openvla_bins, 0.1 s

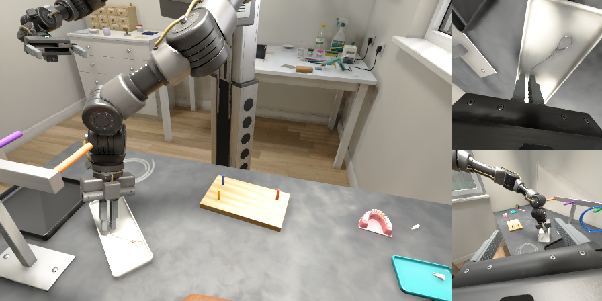R -480 -283 772, 74 44 -50, -65 28 -71, 110. L -281 177 630, -7 98 17, 80 -4 60, 8. Camera 527, 3 -83 -55

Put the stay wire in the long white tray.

128 128 128 128 128 128 255 128 125 127 128 128 128 21
